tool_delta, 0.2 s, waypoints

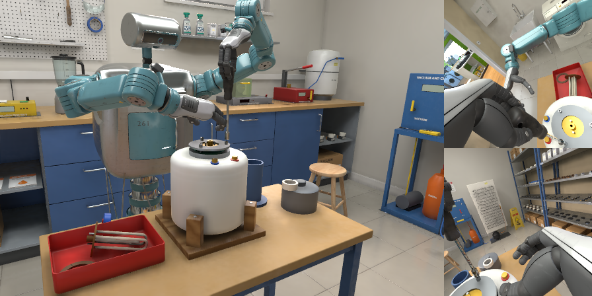R -35 153 837, 20 57 80, 97 0 -24, 45, tips 15 17 124, 21 77 126, 4 77 125. L 21 29 975, 0 100 0, 41 0 91, 22, tips 14 -28 124, 22 -67 125, 5 -64 125. Base. Camera 1243, 1 26 97, 100 -3 0

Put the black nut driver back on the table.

R500500500500500500501t500500500i500500500m500500500 L500500499500500500485t504468487i498521492m500511495 B500500500
